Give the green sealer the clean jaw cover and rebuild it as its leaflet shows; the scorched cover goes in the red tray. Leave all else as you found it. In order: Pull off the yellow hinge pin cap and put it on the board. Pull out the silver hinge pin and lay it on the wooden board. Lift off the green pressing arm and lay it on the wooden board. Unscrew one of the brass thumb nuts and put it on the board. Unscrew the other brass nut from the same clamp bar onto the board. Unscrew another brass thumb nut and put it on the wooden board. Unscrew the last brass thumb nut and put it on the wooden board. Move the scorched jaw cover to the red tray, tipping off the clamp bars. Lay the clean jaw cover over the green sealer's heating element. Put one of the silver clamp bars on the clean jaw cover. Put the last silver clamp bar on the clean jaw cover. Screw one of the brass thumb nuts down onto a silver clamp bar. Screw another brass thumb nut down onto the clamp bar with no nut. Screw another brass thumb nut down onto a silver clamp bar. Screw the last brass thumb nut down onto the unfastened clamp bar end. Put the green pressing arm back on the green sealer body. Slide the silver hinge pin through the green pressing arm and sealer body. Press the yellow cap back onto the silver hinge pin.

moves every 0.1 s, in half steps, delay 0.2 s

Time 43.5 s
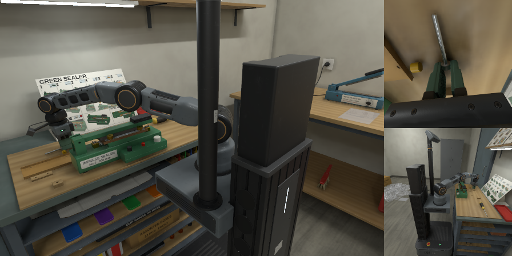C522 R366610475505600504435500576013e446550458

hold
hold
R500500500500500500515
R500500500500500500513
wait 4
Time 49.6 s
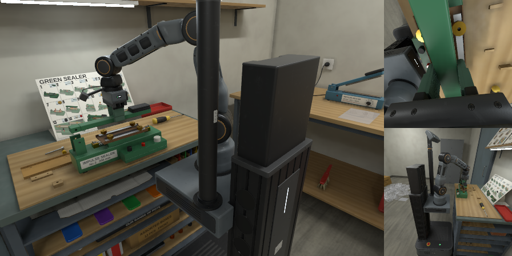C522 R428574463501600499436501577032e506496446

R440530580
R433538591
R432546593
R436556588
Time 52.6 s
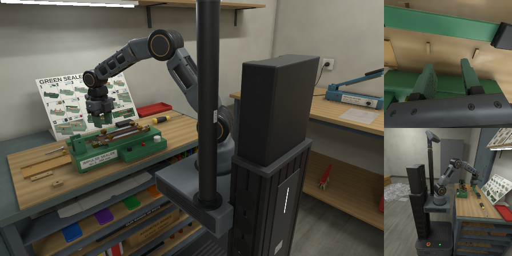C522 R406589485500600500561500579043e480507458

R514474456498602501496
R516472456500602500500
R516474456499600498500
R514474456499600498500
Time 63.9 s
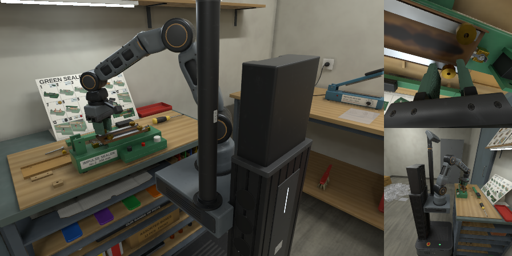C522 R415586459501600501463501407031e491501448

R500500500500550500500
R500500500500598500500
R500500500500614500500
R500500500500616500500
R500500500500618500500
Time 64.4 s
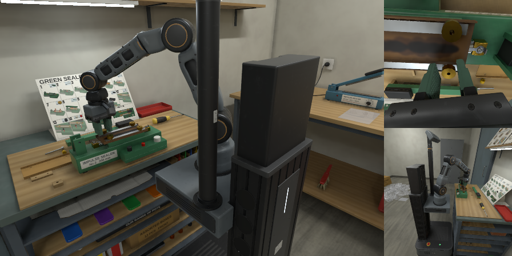C522 R415586459501600501432501427031e491501448

R500500500500618500500
R500500500500616500500
R500500500500616500500
R500500500500616500500
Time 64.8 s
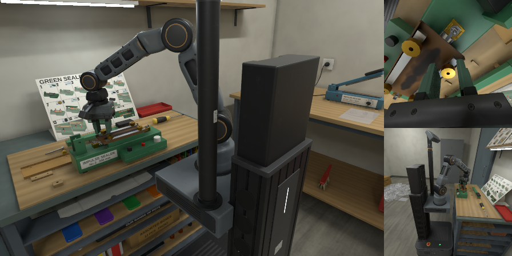C522 R415586459501600500400501508031e491501448

R500500500500616500500
R500500500500616500500
R500500500498616501500
R500500500498616501500
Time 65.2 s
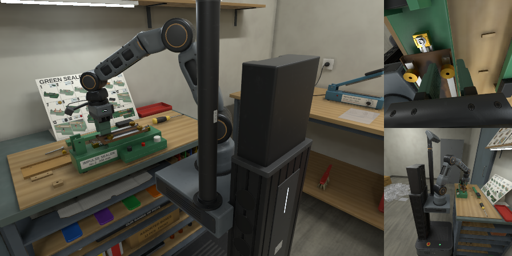C522 R415586459500600500444500583031e491501448

R500500500499616498500
R500500500499616498500
R500500500500616500500
R502498499500616500500
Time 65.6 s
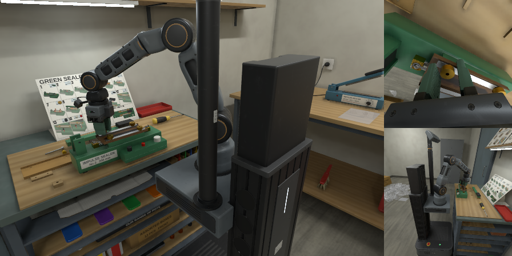C522 R415586459500600500530500596031e491501448

R500498500500608500483
R500500500500568500500
hold
hold
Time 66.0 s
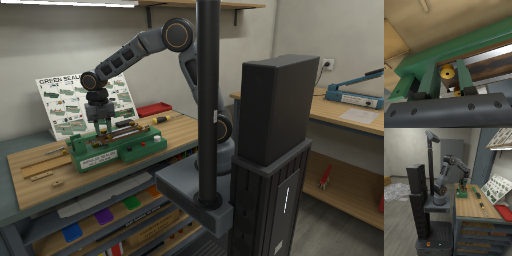C522 R415586459500600500592500539031e491501448

R500500500500500500500
hold
R500500500500492500500
R500500500500450500500
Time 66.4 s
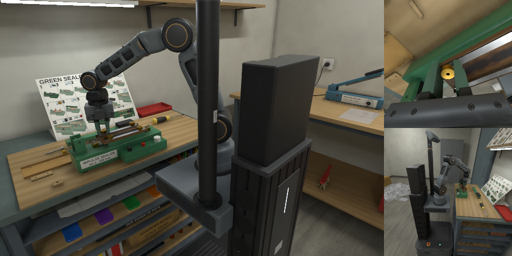C522 R415586459500600500596500529021e491501448

R500500500500406500490
R500500500500388500500
R500500500500384500500
R502500499500382500500
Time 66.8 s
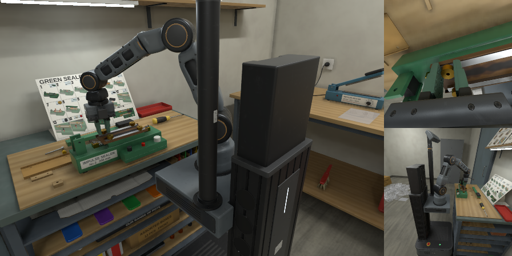C522 R415586459500600500578500562021e491501448

R502500501500384500500
R502500501500384500500
R502500501500384500500
R502500501500384500500
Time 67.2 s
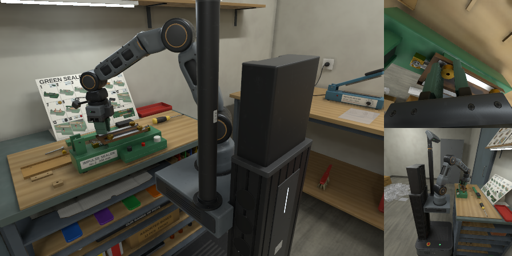C522 R415586459500600500500500600021e491501448

R502500501500384500500
R501500502500382500500
R501500502500382500500
R501500502500384500500
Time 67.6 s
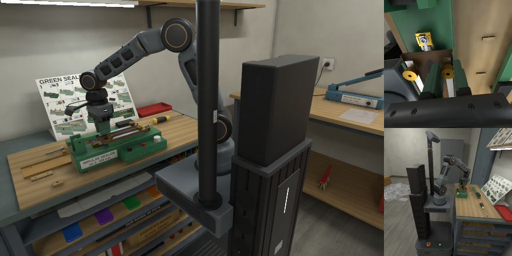C522 R415586459501600500422500563021e491501448

R501500502500384500500
R501500502500384500500
R501500502500384500500
R501500502500384500500
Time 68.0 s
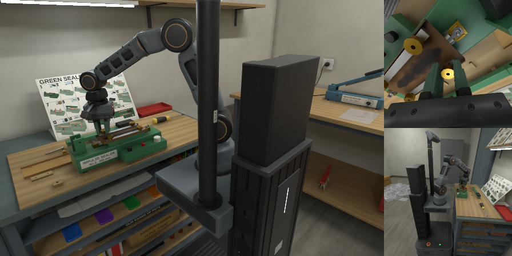C522 R415586459501600501403501477021e491501448

R501500502500392500515
R501500502500434500511
R501500502500478500500
hold
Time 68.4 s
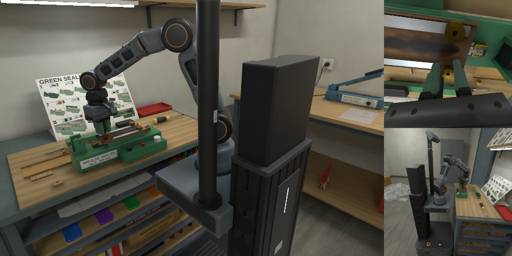C522 R415586459500600501454501411021e491501448

hold
hold
R500500500500508500500
R500500500500550500500
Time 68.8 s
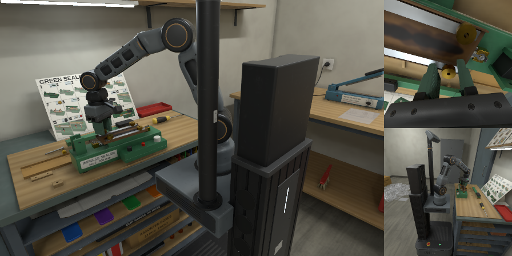C522 R415586459500600501463501407032e491501448

R500500500500594500500
R500500500500612500500
R500500500500616500500
R500500500500616500500
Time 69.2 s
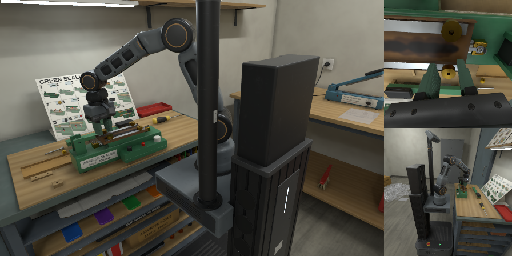C522 R415586459501600501432501427032e491501448

R500500500500616500500
R500500500500616500500
R500500500500618500500
R500500500500618500500
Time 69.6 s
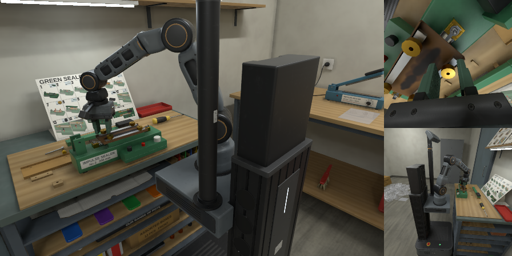C522 R415586459501600501400501507032e491501448

R500500500500616500500
R500500500498616501500
R502500499498616501500
R502500499500616500500
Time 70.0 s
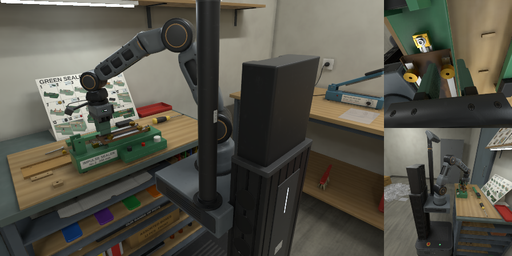C522 R415586459500600500444500583032e491501448

R500500500499616498500
R498500501499616498500
R500500500500616500500
R500500500500616500500
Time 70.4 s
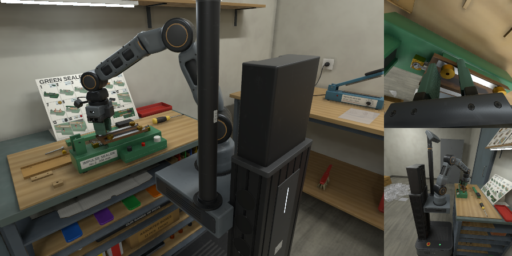C522 R415586459500600500530500595032e491501448

R500498500500616500500
R500500500500616500500
R500500500500618500500
R500500500500618500500
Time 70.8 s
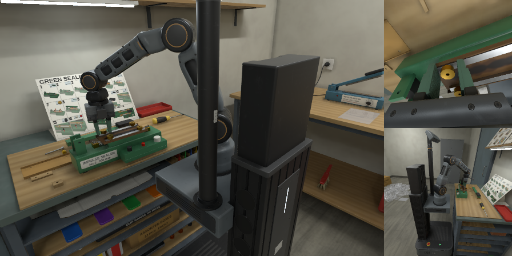C522 R415586459500600500593500536032e491501448

R500500500500616500500
R500500500500616500500
R500500500500616500500
R500500500500616500500
